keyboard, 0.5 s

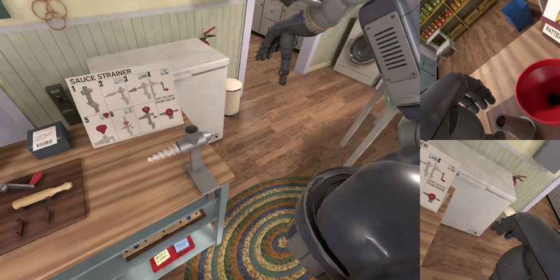R 155 214 472, -12 99 6, -29 -10 95, 96, tips 15 -12 123, 21 106 124, 4 106 125, -13 107 122, -28 104 102. L -691 428 189, 0 100 0, 86 0 51, 43, tips 15 -18 124, 21 -76 126, 4 -76 125, -12 -76 122, -28 -78 109. Base. Camera 594, 0 71 70, 100 0 0

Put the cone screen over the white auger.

L> f35 x6 thumb 0 -2 -1 index 0 2 0 middle 0 2 -1 ring 0 1 0 little 1 0 0
